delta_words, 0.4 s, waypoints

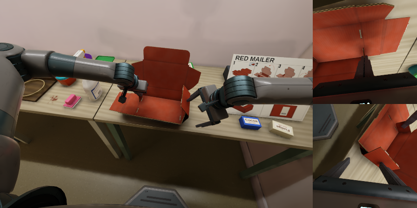R 179 484 360, -21 90 38, -28 -42 86, 116. L -92 511 511, 10 87 48, -98 0 21, 2. Base. Camera 1349, 0 76 65, 100 0 0

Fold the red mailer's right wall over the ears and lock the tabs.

R left 44 down 5 tipaway 2 cw 17 tipleft 3 open 10 L left 3 down 27 near 11 tipaway 12 tipright 3 close 1 B500500500
